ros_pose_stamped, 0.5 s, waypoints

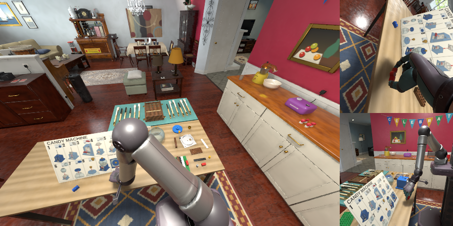R 339 395 47, 19 -8 -98, 39 92 0, 26, tips 16 18 124, 18 72 126, 7 45 63, -10 43 56, -22 42 51. Base. Camera 24 139 853, 73 -15 -66, -20 -98 0
pose: {position: {x: 0.3394, y: 0.3954, z: 0.0467}, orientation: {x: 0.197, y: 0.975, z: -0.021, w: 0.102}}
gripper: {position: 0.0256}
thumb: {thumb_x: 0.0162, thumb_y: 0.0180, thumb_z: 0.1245}
index: {index_x: 0.0184, index_y: 0.0721, index_z: 0.1258}
middle: {middle_x: 0.0067, middle_y: 0.0452, middle_z: 0.0629}
ring: {ring_x: -0.0101, ring_y: 0.0434, ring_z: 0.0558}
little: {little_x: -0.0220, little_y: 0.0421, little_z: 0.0509}
base: {forward: 0.0000, left: 0.0000, turn_left: 0.000}

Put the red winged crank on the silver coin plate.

pose: {position: {x: 0.3379, y: 0.3847, z: 0.0526}, orientation: {x: 0.494, y: 0.869, z: 0.017, w: -0.025}}
gripper: {position: 0.0106}
thumb: {thumb_x: 0.0221, thumb_y: 0.0550, thumb_z: 0.1125}
index: {index_x: 0.0202, index_y: 0.0359, index_z: 0.1115}
middle: {middle_x: 0.0067, middle_y: 0.0445, middle_z: 0.0625}
ring: {ring_x: -0.0104, ring_y: 0.0428, ring_z: 0.0560}
little: {little_x: -0.0214, little_y: 0.0417, little_z: 0.0509}
base: {forward: 0.0000, left: 0.0002, turn_left: 0.000}
